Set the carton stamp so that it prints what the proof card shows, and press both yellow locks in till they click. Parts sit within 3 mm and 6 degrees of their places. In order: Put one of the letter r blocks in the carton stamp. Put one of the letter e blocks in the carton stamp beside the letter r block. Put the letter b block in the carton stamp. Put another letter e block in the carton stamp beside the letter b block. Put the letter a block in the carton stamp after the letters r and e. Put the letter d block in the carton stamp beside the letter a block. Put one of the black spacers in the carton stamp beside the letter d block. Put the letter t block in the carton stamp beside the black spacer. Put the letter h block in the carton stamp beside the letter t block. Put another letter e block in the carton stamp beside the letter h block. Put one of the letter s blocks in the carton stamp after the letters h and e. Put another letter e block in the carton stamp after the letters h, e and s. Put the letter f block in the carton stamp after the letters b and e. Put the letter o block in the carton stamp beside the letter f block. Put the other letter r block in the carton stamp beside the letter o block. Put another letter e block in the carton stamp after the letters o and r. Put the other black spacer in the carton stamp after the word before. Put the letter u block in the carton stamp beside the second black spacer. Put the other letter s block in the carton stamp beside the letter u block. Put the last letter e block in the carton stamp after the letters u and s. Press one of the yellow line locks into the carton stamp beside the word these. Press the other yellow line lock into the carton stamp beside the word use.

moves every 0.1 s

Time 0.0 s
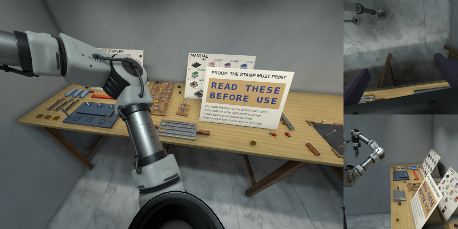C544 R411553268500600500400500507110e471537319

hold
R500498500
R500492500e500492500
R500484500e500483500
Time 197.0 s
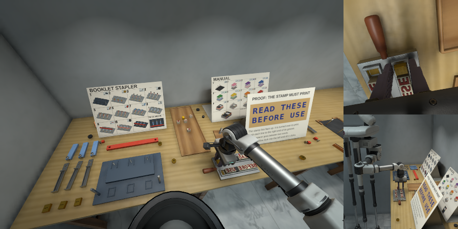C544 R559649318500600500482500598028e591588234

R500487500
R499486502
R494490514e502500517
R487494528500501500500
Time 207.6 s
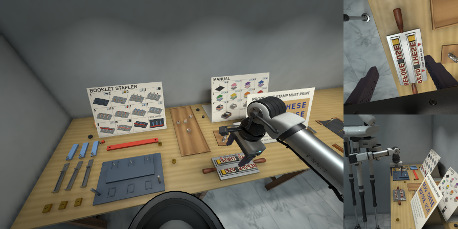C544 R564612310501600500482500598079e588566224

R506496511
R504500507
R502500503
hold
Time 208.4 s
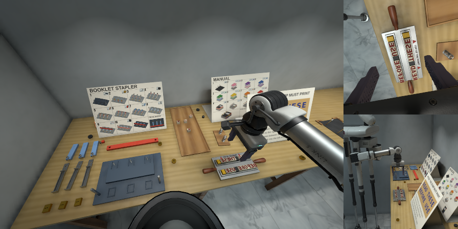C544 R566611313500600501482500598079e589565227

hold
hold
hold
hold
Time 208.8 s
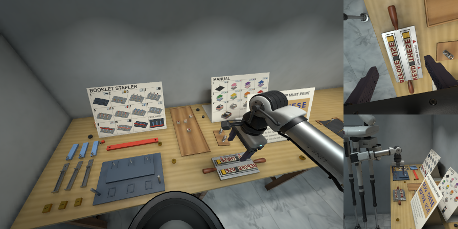C544 R566611313500600501482500598079e589565227

done
